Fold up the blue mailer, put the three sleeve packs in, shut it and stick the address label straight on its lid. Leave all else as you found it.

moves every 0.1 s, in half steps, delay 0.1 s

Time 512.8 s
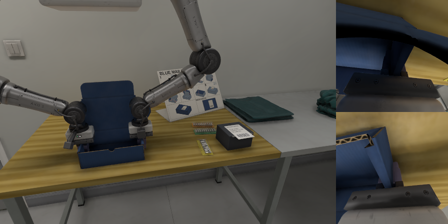C523 R412613406500600500403500478008e344524389 L469613419500600500598499522009e536525441

hold
hold
R500526500502498499508
hold
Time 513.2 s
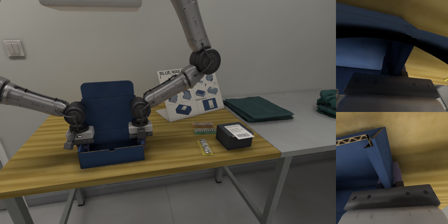C523 R412613406500600500402500478009e345524389 L469613419501600500598499522009e536525441

hold
R500524500500500500517 L503520500500498500517
hold
hold
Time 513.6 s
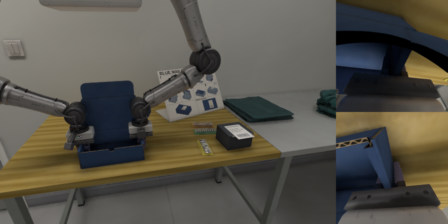C523 R412613406500600500403500478018e345524389 L469613419501600500598499522009e536525441

hold
hold
hold
hold
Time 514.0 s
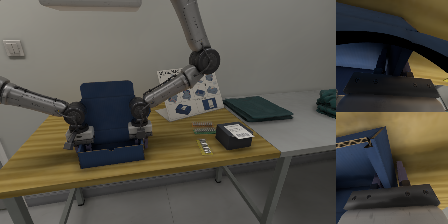C523 R412613406501600500403501478026e345524389 L469613419500600500597500522026e535525441

R499502498 L503498500
R499470498 L504468499
R502432496 L500434497
R501406494500500500474 L499412496500500500540e530480511
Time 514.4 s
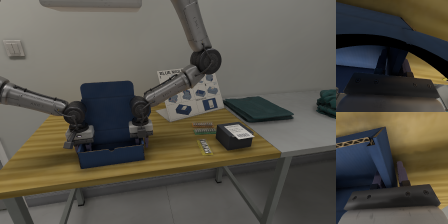C523 R412611406500600500403500478026e343524388 L470610419501600500597499523026e537524441

R482414491502500493500 L522422498500502500540e541474512
R456438485504500483500 L554448502500504500540
R434460474507500474500 L579472505500504500540
R422472469509500467500 L593488506500504500534
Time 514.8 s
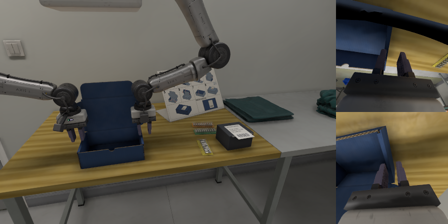C523 R408593404506600501403506478018e332516384 L475594418501600500598499521034e547519444

R420478470509500467500 L596498506500504500500
R427480475506500469500 L598502505500504500500
R451486481503500479500 L599502501500506500500
R479496494502500490500 L598504499500506500500
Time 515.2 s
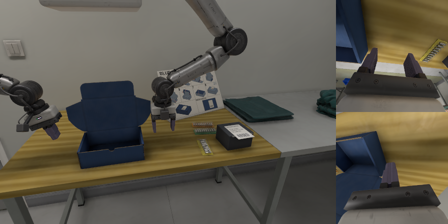C523 R391587397529595507407530479000e311497382 L496593420501600500598499518068e562506445

R499502498 L600506495500506500500
L600506495
L596508493500504500500
L596508490500506500500
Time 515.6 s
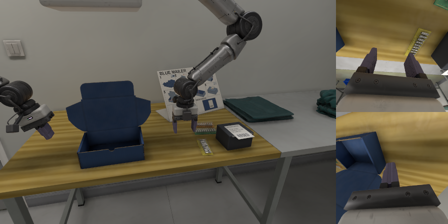C523 R388586396534594508409534479000e309493382 L518593419500600500599500514068e573493445

L592508491500506500500
L582506492500504500500
L556504495
L524502498
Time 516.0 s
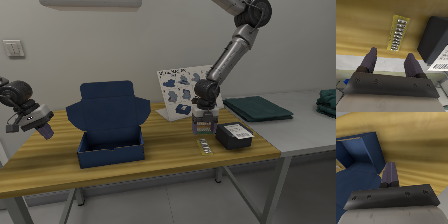C523 R388587396533594508408534479000e309493382 L537595417500600500599500510068e579483444

hold
L498502501
hold
hold
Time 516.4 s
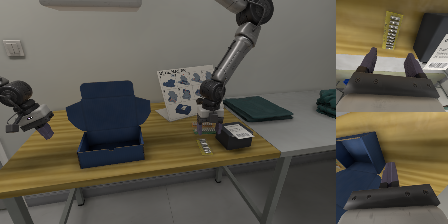C523 R388587396533594508408534479000e309493382 L541595417500600500599500510068e580482444

hold
hold
L498502501
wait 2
L500504500502502499496
L498518510507502499500
